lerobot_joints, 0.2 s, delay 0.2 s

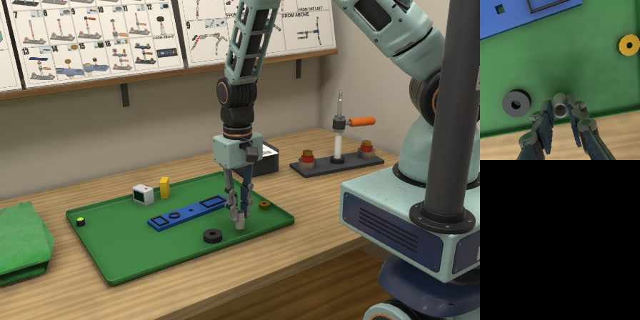R joints -50 38 -25 121 35 27 -6, 390 193 59, 1 0 -100, 7 -100 0, 20. Torso joints 438. Base. Camera -451 705 568, 79 -49 -36, -53 -85 -2
{"j1.pos": -50.0, "j2.pos": 38.2, "j3.pos": -25.4, "j4.pos": 121.4, "j5.pos": 35.3, "j6.pos": 27.1, "j7.pos": -6.4, "grip.pos": 15, "t1.pos": 438.3, "forward.pos": 0.0, "left.pos": 0.0, "turn_left.pos": 0.0}

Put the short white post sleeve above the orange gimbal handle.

{"j1.pos": -46.8, "j2.pos": 31.6, "j3.pos": -31.4, "j4.pos": 121.6, "j5.pos": 29.5, "j6.pos": 34.0, "j7.pos": -7.2, "grip.pos": 8, "t1.pos": 438.3, "forward.pos": 0.0, "left.pos": 0.0, "turn_left.pos": 0.0}
